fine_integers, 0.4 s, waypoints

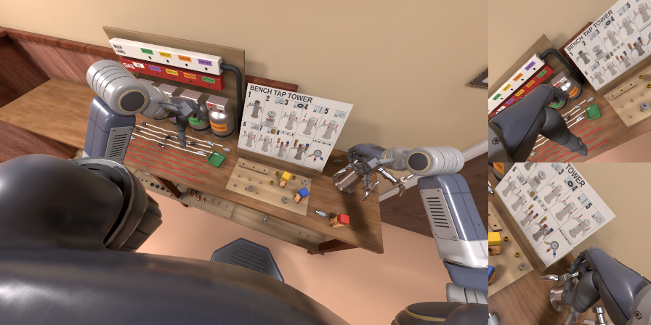R 522 -246 994, 0 0 -100, 91 42 0, 5, tips 17 32 106, 18 60 109, 7 44 65, -10 43 57, -22 42 52. L 382 295 1131, 0 0 -100, -100 0 0, 96, tips 15 12 123, 21 -106 124, 4 -106 125, -13 -107 122, -28 -104 102. Base. Camera 98 23 1507, 50 18 -85, 33 -94 0
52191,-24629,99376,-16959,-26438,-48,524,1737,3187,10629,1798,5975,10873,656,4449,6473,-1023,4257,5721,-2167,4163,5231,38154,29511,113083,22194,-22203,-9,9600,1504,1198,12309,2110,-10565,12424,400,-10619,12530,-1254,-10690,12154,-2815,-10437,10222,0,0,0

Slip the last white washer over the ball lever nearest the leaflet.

52208,-24651,99415,-16954,-26436,-53,549,1734,3086,10630,1798,6076,10872,657,4457,6474,-1049,4197,5779,-2106,4078,5300,38200,29505,113066,22198,-22207,-25,9600,1504,1198,12309,2111,-10565,12424,400,-10619,12530,-1254,-10690,12154,-2815,-10437,10222,1,22,2
